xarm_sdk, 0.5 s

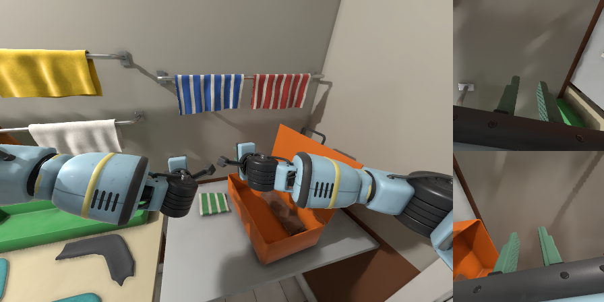R 686 -86 1070, 95 15 -27, 27 5 96, 30. L 646 114 1053, 95 18 -27, -27 -4 -96, 28. Base. Head -5 29. Camera 200 -7 1349, 87 -7 -48, -8 -100 0
right.set_servo_cartesian([685.9, -85.7, 1069.9, 105.8, 0.7, 99.3])
right.set_gripper_position(232)
left.set_servo_cartesian([646.3, 113.6, 1053.1, -105.6, 0.3, -79.6])
left.set_gripper_position(217)
base.move(0.0, 0.0, 0.0)
head.move(-4.6, 28.6)

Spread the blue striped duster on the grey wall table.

right.set_servo_cartesian([727.1, -93.4, 1105.6, 85.3, 0.4, 99.0])
left.set_servo_cartesian([688.5, 104.4, 1091.2, -85.2, 0.3, -79.5])
